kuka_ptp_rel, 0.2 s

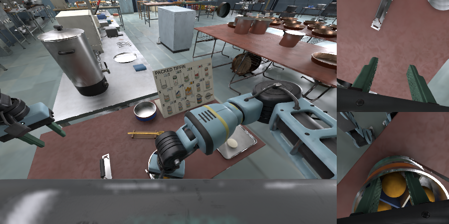R joints 100 11 -108 124 -99 69 -57, 225 14 92, -15 9 -98, 16 98 7, 41. L joints 130 87 -107 130 96 -95 82, 315 396 244, 0 0 -100, -63 77 0, 50. Torso joints 488. Base. Head 0 49. Camera 130 0 588, 66 0 -75, 0 -100 0

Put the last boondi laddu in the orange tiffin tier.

R: PTP_REL {A1 -0.10, A2 -0.06, A3 -0.09, A4 0.03, A5 -0.25, A6 -0.02, A7 0.36}
R: GRIP(42.4)
L: PTP_REL {A1 -2.52, A2 -5.61, A3 -0.83, A4 -2.67, A5 -0.85, A6 3.78, A7 2.90}
L: GRIP(35.5)
